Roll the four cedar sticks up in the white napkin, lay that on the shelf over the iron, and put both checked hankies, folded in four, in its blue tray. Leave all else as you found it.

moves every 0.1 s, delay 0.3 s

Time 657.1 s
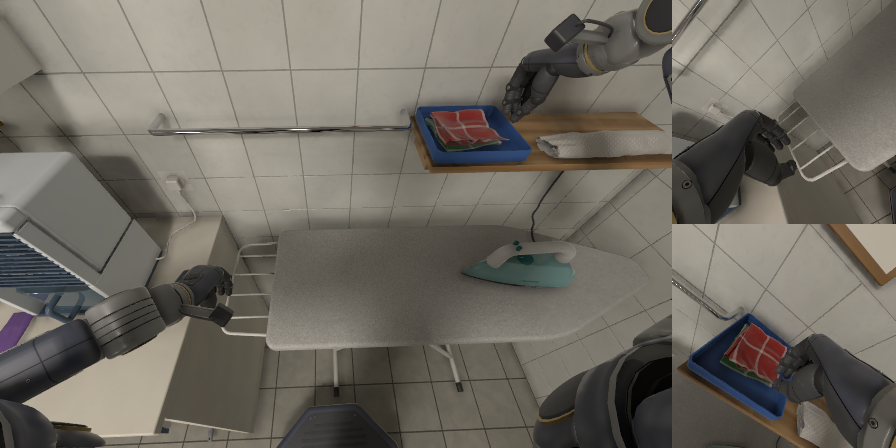C550 R583559371498599516488484598006t515536625i521557625m504557625r487558622l472560609e617560284 L439634311500600503494503400025t515473624i521433625m504433626r487433621l472431609e374574235

hold
hold
hold
R499499492501500500500t500492500i500508500m500508500r500508500l500508500 Lt500508500i500492500m500492500r500491500l500492500
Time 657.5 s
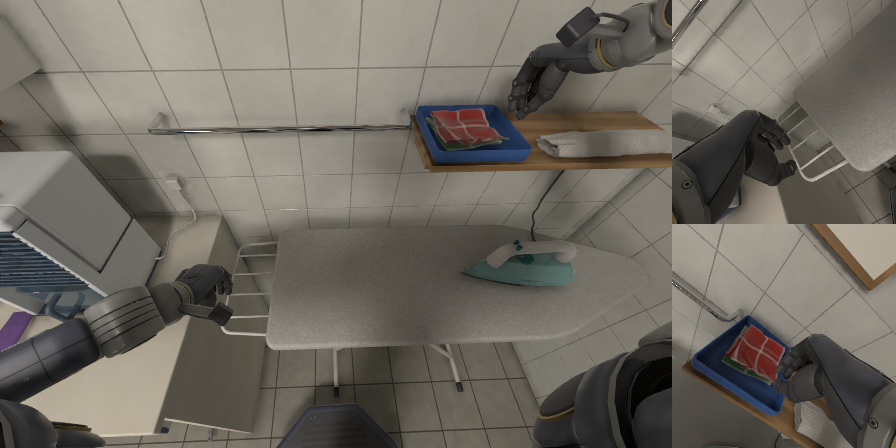C550 R583558370498598517488483598006t515536625i521557625m504557625r487558622l472560609e618560282 L439634311500600503494503400025t515473624i521433625m504433626r487433621l472431609e374574235

R499499487502500500500t500483500i500516500m500517500r500512500l500513501 Lt500517500i500483500m500484500r500484500l500484500
R499499484t500477500i500522500m500522500r500523500l500522500 Lt500524500i500477500m500477500r500478500l499478499
R498499483501501501500t500474500i500526500m500523500r500527500l499524499 Lt500526500i500475500m500478501r500479501l500477495
R497499482502501501500t500473500i500526500m500524500r500524501l499522497 Lt500524499i500477499m500476500r500477500l500481493
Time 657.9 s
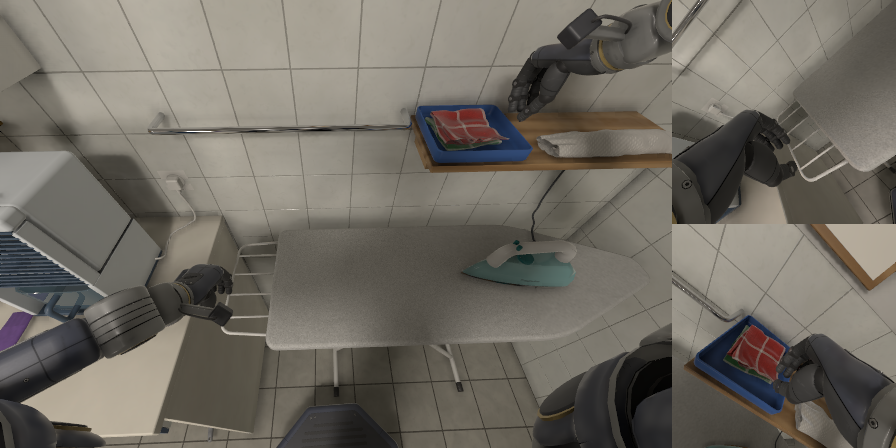C550 R583558368498598518488482598015t515532625i521562625m504562625r487562622l472564609e619560281 L439634311500600503494503400033t515477624i521429625m504429626r487428621l472426609e374574235

R497500482502500500500t500475498i500522499m500526500r500526499l500519494 Lm500484499l501490495
R496500481502500500500l501512494 Lr500491499l500494497
R496499480i500507499l500508496 Lm500497499r500497500
R496499479502501500500i500504499e504503487 Lr500498500
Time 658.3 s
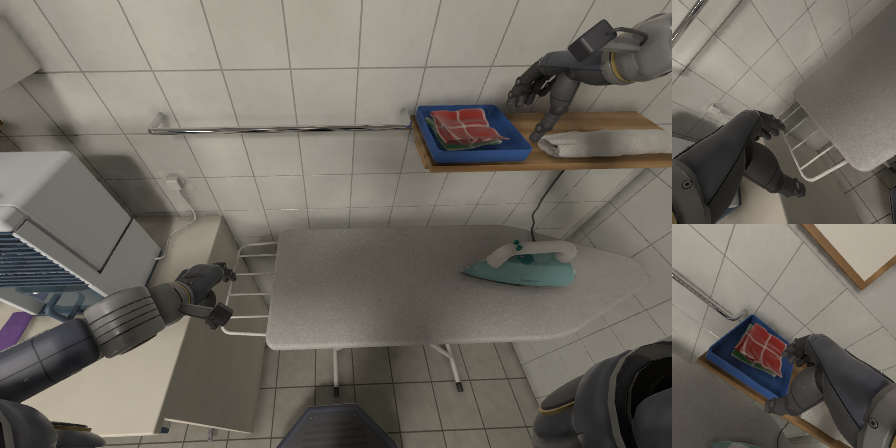C550 R582557361498598521489479597079t515499625i521595626m504592626r487593623l471594608e621563277 L439634311500600503494503400095t515508624i521397625m504399626r487399622l472399604e374574235

R495500480e504502487
R495500480502500501500
R495500480502500501500
R494501480
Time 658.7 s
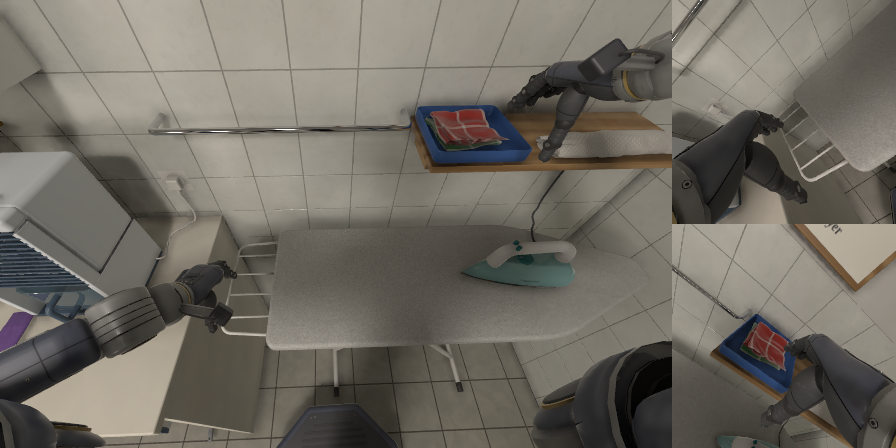C550 R580558352498597524490476597096t515488623i521605625m504606626r487607621l472604603e622566271 L439634311500600503494503400096t515512623i521395624m504394625r487393622l472396602e374575235

R494502481501500500500
R493504482502500500500
R493506482
R493508483501501500500
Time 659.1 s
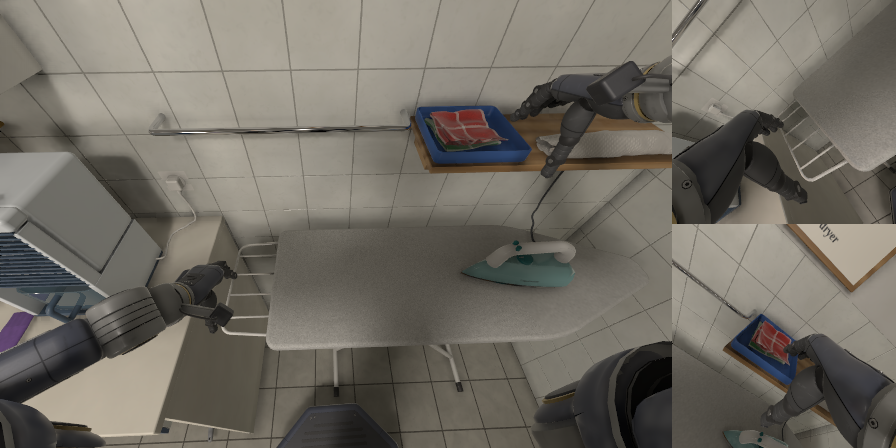C550 R578559344497596526490473596096t515488623i521602625m504606626r487607621l472604602e624569267 L439634311500600503494503400096t515512623i521395624m504394625r487393622l472396602e374575235

R493509483e501507489
R492510484501500500500e500507489
R492510486
R493510487501500500500
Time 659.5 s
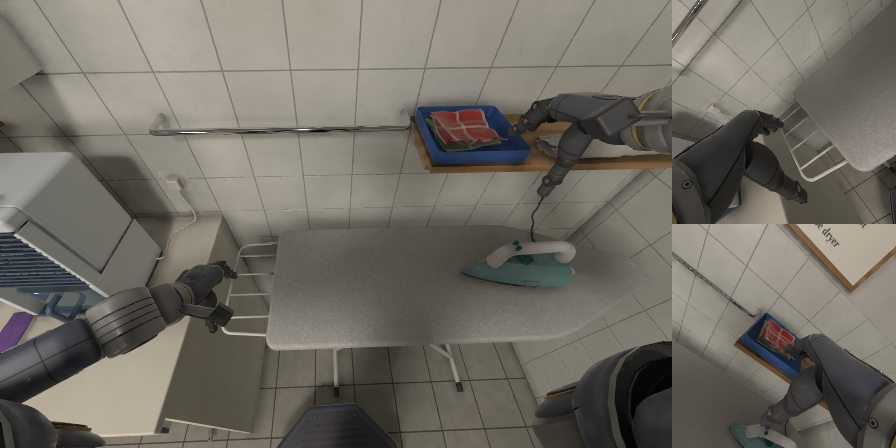C550 R575562337498596529491471595096t515488623i521602625m504606626r487607621l472604602e624573262 L439634311500600503494503400096t515512623i521395624m504394625r487393622l472396602e374575236

R494510488
R494509489501500500500
R495508490
R497504494
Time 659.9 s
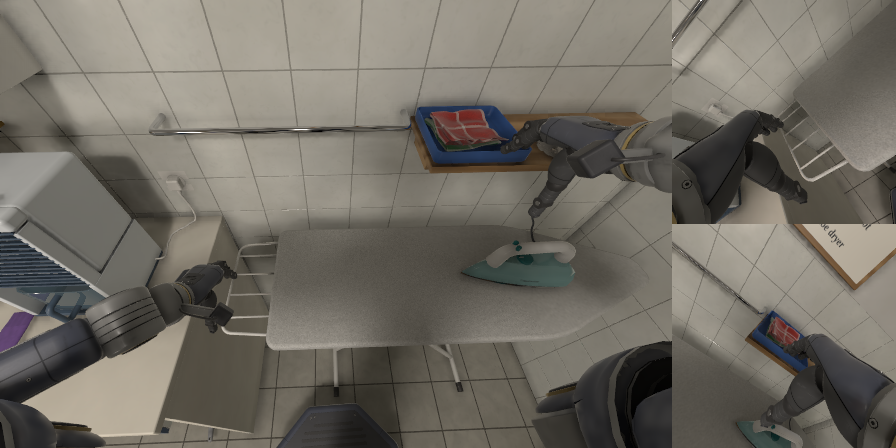C550 R572566331498595530491470595096t515488623i521602625m504606626r487607621l472604602e624577258 L439634311500600503494503400096t515512623i521395624m504394625r487393622l472396602e374575236

hold
hold
hold
hold
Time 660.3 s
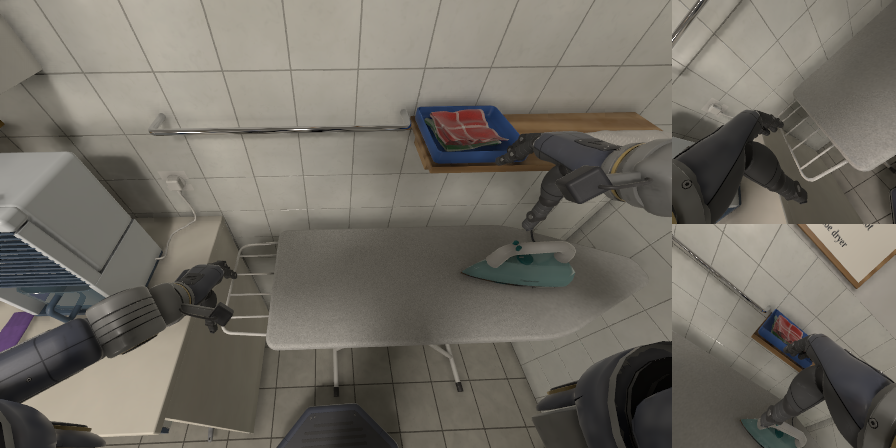C550 R570569329498595531492469595096t515488623i521602625m504606626r487607621l472604602e623581255 L439634311500600503494503400096t515512623i521395624m504394625r487393622l472396602e374575236

hold
hold
hold
hold
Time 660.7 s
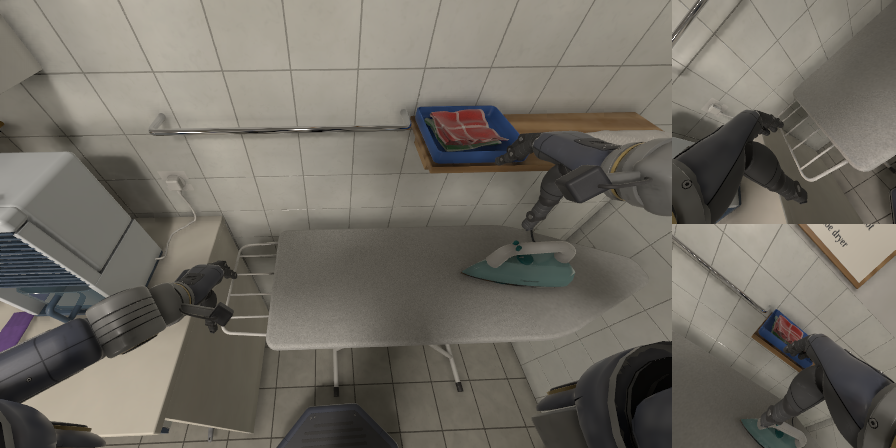C550 R570569329498595531491469595096t515488623i521602625m504606626r487607621l472604602e623580255 L439634311500600503494503400096t515512623i521395624m504394625r487393622l472396602e374575236

hold
hold
hold
hold
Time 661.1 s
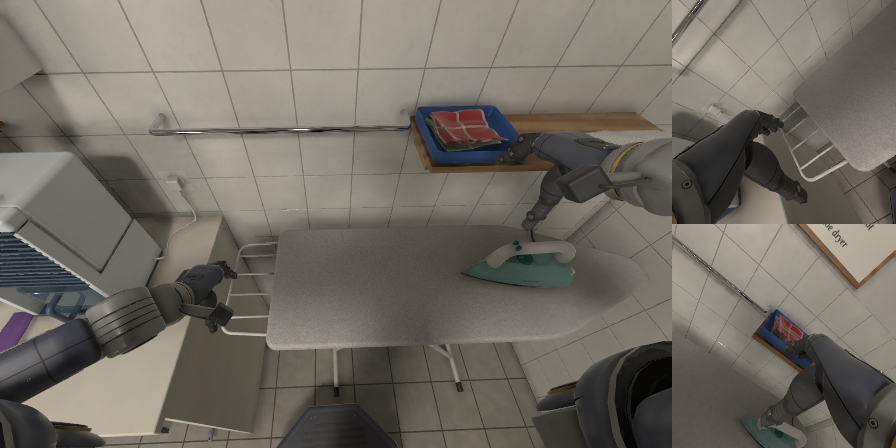C550 R570569329498595531491469595096t515488623i521603625m504606626r487607621l472604602e623580255 L439634311500600503494503400096t515512623i521395624m504394625r487393622l472396602e374575236

hold
hold
hold
hold
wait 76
done
